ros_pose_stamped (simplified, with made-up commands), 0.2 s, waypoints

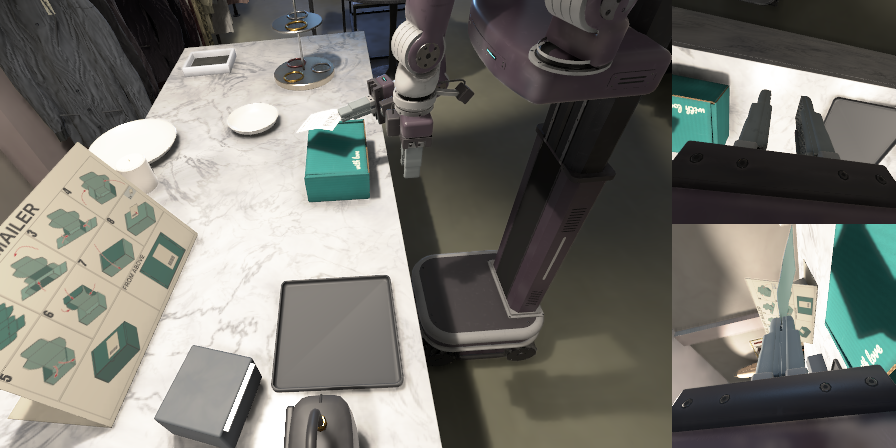R 455 31 168, 95 27 -14, -13 -3 -99, 0. L 339 257 183, 0 0 -100, 0 100 0, 29. Base. Camera 461 849 663, 4 -69 -73, -100 3 -8
right_pose: {position: {x: 0.4548, y: 0.0306, z: 0.1678}, orientation: {x: -0.601, y: 0.456, z: -0.395, w: 0.525}}
right_gripper: {position: 0.0002}
left_pose: {position: {x: 0.3389, y: 0.2567, z: 0.1830}, orientation: {x: -0.002, y: -1.000, z: 0.000, w: 0.001}}
left_gripper: {position: 0.0285}
base: {forward: 0.0000, left: 0.0000, turn_left: 0.000}

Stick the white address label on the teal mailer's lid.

right_pose: {position: {x: 0.4544, y: 0.0313, z: 0.1679}, orientation: {x: -0.601, y: 0.456, z: -0.396, w: 0.525}}
right_gripper: {position: 0.0000}
left_pose: {position: {x: 0.3386, y: 0.2574, z: 0.1829}, orientation: {x: -0.002, y: -1.000, z: 0.002, w: 0.001}}
base: {forward: -0.0040, left: -0.0197, turn_left: -0.015}
